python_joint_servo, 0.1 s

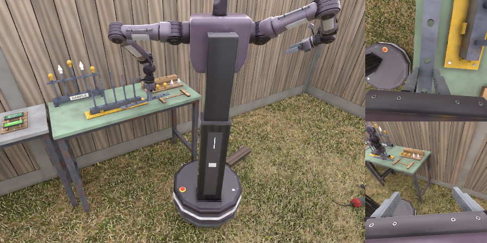R joints 46 136 -82 107 -8 78 -126, 265 -485 1184, 45 74 -50, 86 -52 0, 110. L joints 50 95 -97 119 -50 -22 48, 230 421 856, -4 8 -100, 87 50 0, 30. Torso joints 828. Base. Camera -1188 164 1615, 83 1 -56, 1 -100 0
right.servo_j([0.798, 2.377, -1.434, 1.864, -0.135, 1.355, -2.207])
right.gripper.move(0.110)
left.servo_j([0.879, 1.656, -1.699, 2.083, -0.866, -0.377, 0.842])
left.gripper.move(0.030)
torso.move(0.828)
base.move(0.000, 0.000, 0.000)

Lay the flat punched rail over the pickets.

right.servo_j([0.797, 2.375, -1.436, 1.863, -0.135, 1.354, -2.209])
left.servo_j([1.000, 1.832, -1.753, 2.156, -0.921, -0.324, 0.759])
left.gripper.move(0.000)
torso.move(0.829)
